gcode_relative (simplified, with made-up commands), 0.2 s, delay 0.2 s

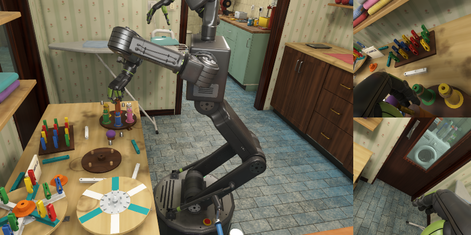R 286 -401 1207, 0 0 -100, 100 0 0, 96, tips 15 -12 123, 21 106 124, 4 106 125, -13 107 122, -28 104 102. L 432 38 897, 0 0 -100, -63 -78 0, 20, tips 15 -30 123, 24 -65 125, 5 -64 124, -10 -43 56, -22 -42 51. Base. Camera 106 1141 1437, 2 -87 -49, -100 -6 5

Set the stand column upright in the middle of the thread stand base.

T2 G91 G1 X-0.2 Y0.2 Z-0.1 A0.1 B0.2 C-22.9 S4.7
